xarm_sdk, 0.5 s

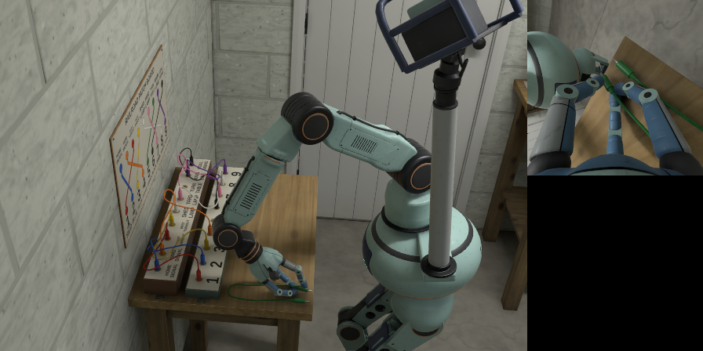R 266 243 20, -71 0 -71, 71 -1 -71, 11, tips 0 -27 150, 6 3 146, -6 3 145. Base. Camera 253 1469 1239, 7 -82 -57, -100 -9 2
arm.set_servo_cartesian([266.4, 242.8, 20.0, -135.1, 0.3, 89.8])
arm.set_gripper_position(63)
arm.move_thumb(0.0, -26.9, 150.2)
arm.move_index(5.5, 3.3, 145.9)
arm.move_middle(-5.7, 3.1, 145.1)
base.move(0.0, 0.0, 0.0)

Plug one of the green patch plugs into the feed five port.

arm.set_servo_cartesian([266.6, 242.9, 37.0, -135.1, 0.3, 89.8])
arm.set_gripper_position(0)
arm.move_thumb(0.0, -12.3, 147.6)
arm.move_index(5.4, 2.0, 145.0)
arm.move_middle(-5.2, 3.1, 144.9)
base.move(0.1, 0.0, 0.0)
